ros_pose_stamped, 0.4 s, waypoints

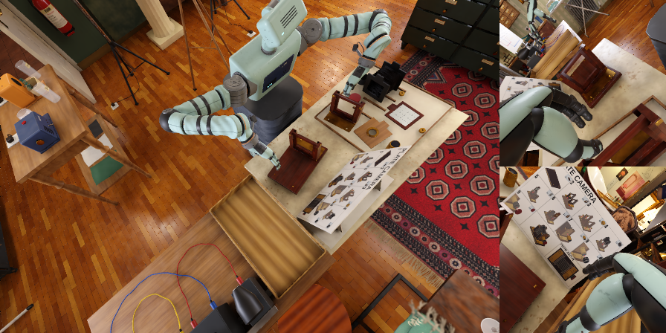R 458 -341 254, 0 0 -100, 98 17 0, 81, tips 13 -10 103, 18 89 104, 3 90 105. L 449 151 203, 0 0 -100, -14 99 0, 26, tips 13 -20 104, 20 -58 106, 5 -59 105. Base. Camera 802 -523 1037, -43 13 -89, 64 74 -20
right_pose: {position: {x: 0.4580, y: -0.3411, z: 0.2544}, orientation: {x: 0.643, y: 0.766, z: 0.001, w: 0.001}}
right_gripper: {position: 0.0806}
right_thumb: {thumb_x: 0.0126, thumb_y: -0.0103, thumb_z: 0.1033}
right_index: {index_x: 0.0178, index_y: 0.0890, index_z: 0.1043}
right_middle: {middle_x: 0.0034, middle_y: 0.0896, middle_z: 0.1053}
left_pose: {position: {x: 0.4491, y: 0.1512, z: 0.2026}, orientation: {x: -0.069, y: 0.998, z: -0.001, w: 0.002}}
left_gripper: {position: 0.0262}
left_thumb: {thumb_x: 0.0127, thumb_y: -0.0198, thumb_z: 0.1042}
left_index: {index_x: 0.0203, index_y: -0.0584, index_z: 0.1056}
left_middle: {middle_x: 0.0053, middle_y: -0.0587, middle_z: 0.1052}
base: {forward: 0.0000, left: 0.0000, turn_left: 0.000}

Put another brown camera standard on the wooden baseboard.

right_pose: {position: {x: 0.4582, y: -0.3414, z: 0.2540}, orientation: {x: 0.643, y: 0.766, z: 0.001, w: 0.000}}
left_pose: {position: {x: 0.4498, y: 0.1592, z: 0.1960}, orientation: {x: -0.072, y: 0.997, z: 0.001, w: 0.000}}
left_gripper: {position: 0.0260}
left_thumb: {thumb_x: 0.0124, thumb_y: -0.0190, thumb_z: 0.1042}
left_index: {index_x: 0.0203, index_y: -0.0579, index_z: 0.1048}
left_middle: {middle_x: 0.0053, middle_y: -0.0586, middle_z: 0.1052}
